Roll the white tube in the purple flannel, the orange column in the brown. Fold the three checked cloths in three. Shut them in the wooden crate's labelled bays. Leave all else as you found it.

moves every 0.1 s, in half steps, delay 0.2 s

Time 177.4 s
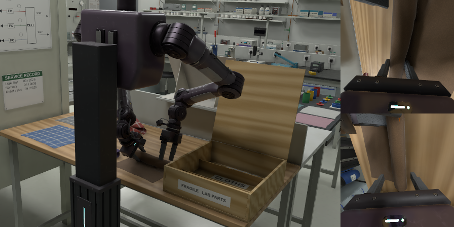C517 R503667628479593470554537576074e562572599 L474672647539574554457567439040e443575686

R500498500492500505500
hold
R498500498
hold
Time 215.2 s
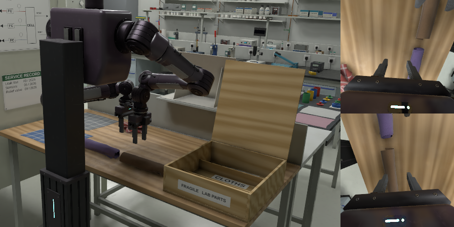C517 R469651644500600500558500582053e530572606 L449650676500600500442500419052e376603630

B485565499
B484565500
B484565500
B485563500
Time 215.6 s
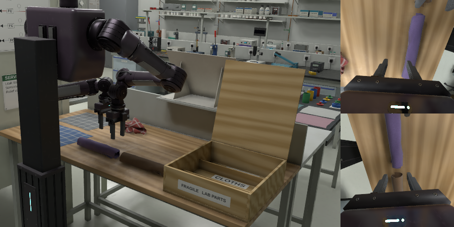C517 R442651655500600500558500582053e503572617 L422650687500600500442500419052e349603641

B486560500
B486557500
B487553500
B489549500
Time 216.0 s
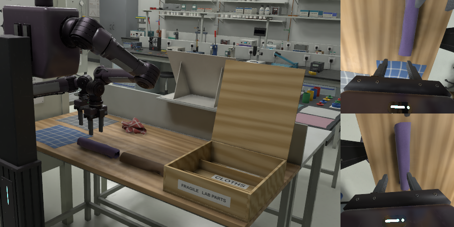C517 R415651666500600500558500582053e476572628 L395650698500600500442500419052e322603652

B490544500
B491538500
B492531500
B494525500
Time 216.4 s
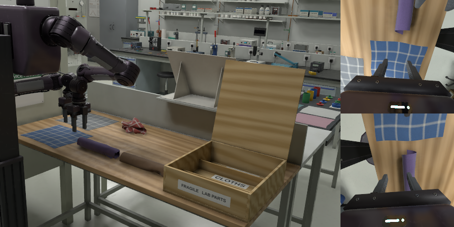C517 R394651674500600500558500582053e455572637 L374650707500600500442500419052e301603661

B496518500
B498511500
hold
hold
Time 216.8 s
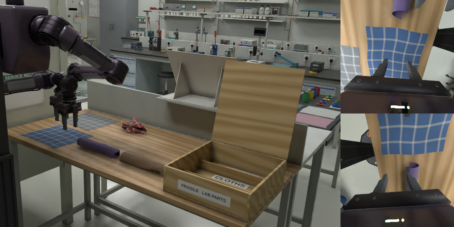C517 R382651679500600500558500582053e444572641 L363650711501600500442500419052e290603665

hold
hold
hold
hold
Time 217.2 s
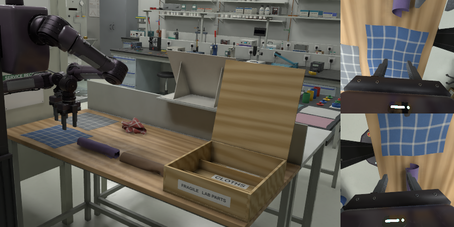C517 R382651679500600500558500582053e443572641 L363650712500600500442500419052e290603666

hold
hold
hold
R498500500500504500500 L500500500500504500500
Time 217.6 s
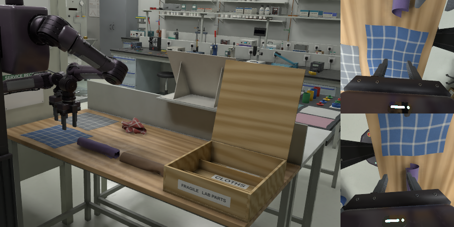C517 R382651679500600500558500582053e443572641 L362650712500600500442500419052e289603666

R494500500500508500497e501492512 L500500502500508500500
R490502501500514500500e502484522 L500502506500514500500
R486504505500520500500e498484526 L501506510500520500497
R485506507500526500500e496486526 L503508514500526500500
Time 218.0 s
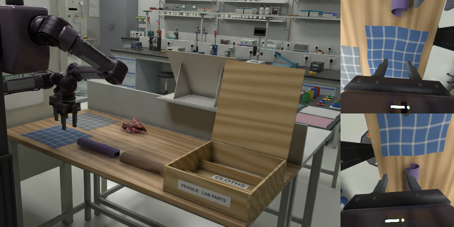C517 R382651679500600500560500580053e443571643 L363651712500600500439500420052e290603666

R483506507500532500500e494488528 L503508516500530500500
R481506507500532500500e492488529 L503506516500532500500
R481506507500532500500e490488529 L501506514500532500500
R482506505500532500500e490488527 L503506516502532498500
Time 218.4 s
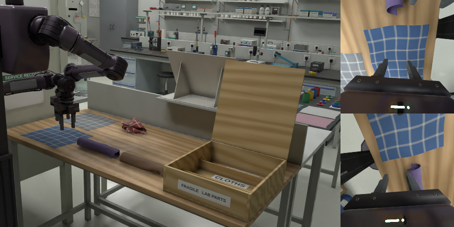C517 R379653681500600500575500566050e442568648 L363652715500600500425500433052e293603667

R481506507500532500497e490488527 L503508516502532498500
R481508507500532500500e488488527 L503510514500532500500
R481508507500532500500e488488527 L505510514500532500497
R483508507500532500500e486490527 L505508514500532500500
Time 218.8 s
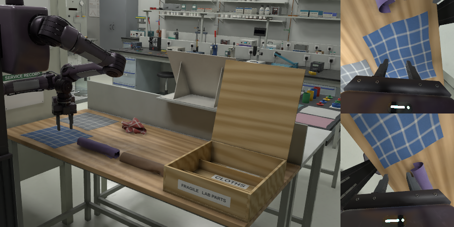C517 R375654682500600500589500546050e440566655 L364654719500600500411500454049e296604670

R483508509500532500500e486492523 L505510512500532500500
R481508507500532500500e485502515 L505512510500532500500
R481510509500532500500e483512509 L505512510500532500500
R479514510500532500500e481518507 L507514511500532500500
